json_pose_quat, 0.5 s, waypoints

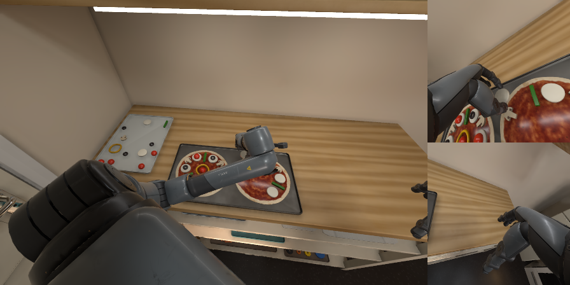R 488 -224 1094, 0 0 -100, 99 -12 0, 96, tips 17 -13 122, 29 106 123, 6 107 125, -18 107 121. L 526 206 919, 1 0 -100, -71 -71 0, 20, tips 16 -21 124, 26 -71 125, 6 -44 66, -13 -41 59. Base. Head 38 48. Camera 113 48 1451, 53 41 -74, 62 -79 0
{"right": {"position": [0.488, -0.224, 1.094], "rotation": [0.002, -0.749, -0.662, 0.000], "gripper": 0.096, "thumb": [0.017, -0.013, 0.122], "index": [0.029, 0.106, 0.123], "middle": [0.006, 0.107, 0.125], "ring": [-0.018, 0.107, 0.121]}, "left": {"position": [0.526, 0.206, 0.919], "rotation": [0.000, -0.924, 0.382, -0.005], "gripper": 0.020, "thumb": [0.016, -0.021, 0.124], "index": [0.026, -0.071, 0.125], "middle": [0.006, -0.044, 0.066], "ring": [-0.013, -0.041, 0.059]}, "base": [0.000, 0.000, 0.000], "head": [0.663, 0.836]}

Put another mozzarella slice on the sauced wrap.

{"left": {"position": [0.531, 0.169, 0.899], "rotation": [-0.002, -0.923, 0.384, -0.007], "gripper": 0.005, "thumb": [0.018, -0.026, 0.123], "index": [0.026, -0.067, 0.124], "middle": [0.006, -0.044, 0.067], "ring": [-0.013, -0.041, 0.060]}, "base": [0.000, 0.000, 0.001], "head": [0.662, 0.837]}
